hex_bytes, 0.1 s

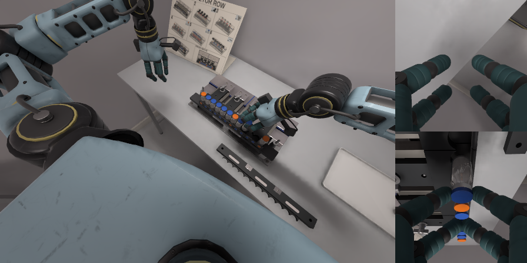R 176 402 248, -34 89 31, -68 0 -73, 16, tips 18 -15 131, 19 17 131, -19 7 127, -19 -5 127. L -142 355 413, 0 100 0, -7 0 -100, 20, tips 19 18 131, 19 -18 131, -19 -18 131, -19 18 131. Base. Camera 550, 0 90 44, 100 0 0

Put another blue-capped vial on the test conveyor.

8117FA81B800800800FD7800800800800800800800800800800800800800800800800800800D2D800800800800800800800800800800800800800800800
